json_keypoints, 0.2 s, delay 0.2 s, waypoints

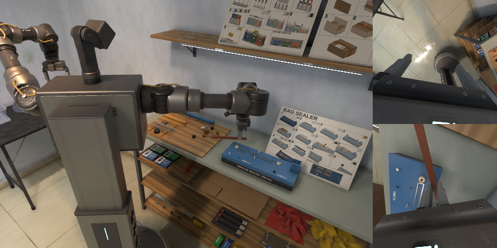R 277 -663 110, 1 0 -100, 99 -14 1, 13. L 534 380 358, 0 0 -100, 0 -100 0, 110. Base. Camera -819 -331 864, 86 -2 -52, -3 -100 -1
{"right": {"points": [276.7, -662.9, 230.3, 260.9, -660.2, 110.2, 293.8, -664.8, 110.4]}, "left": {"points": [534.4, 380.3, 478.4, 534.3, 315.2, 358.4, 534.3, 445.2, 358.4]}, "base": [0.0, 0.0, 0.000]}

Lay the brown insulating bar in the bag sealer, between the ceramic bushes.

{"right": {"points": [197.0, -729.4, 230.6, 183.8, -723.4, 110.6, 210.4, -735.7, 110.6]}, "left": {"points": [534.1, 380.7, 478.4, 534.0, 315.7, 358.4, 534.1, 445.7, 358.4]}, "base": [0.0, 0.0, -0.002]}
